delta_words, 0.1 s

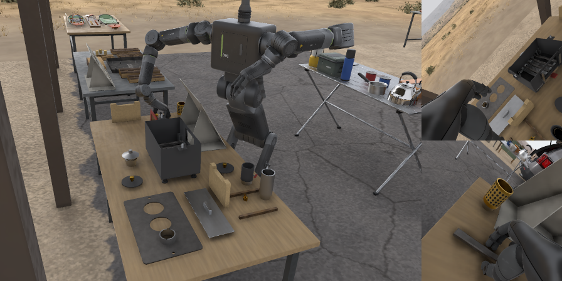R -259 868 1956, 0 100 0, 96 0 28, 28, tips 15 25 124, 23 68 125, 7 68 125, -10 40 66, -21 39 60. L 160 438 1243, 0 100 0, 99 0 12, 96, tips 15 12 123, 21 -106 124, 4 -106 125, -13 -107 122, -28 -104 102. Base. Camera 883, 2 45 89, 100 -4 0

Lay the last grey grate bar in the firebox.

R down 1 near 1 tipaway 0 close 1t500501500i500499500m500499500r500500500l500500500 L right 0 B500500500
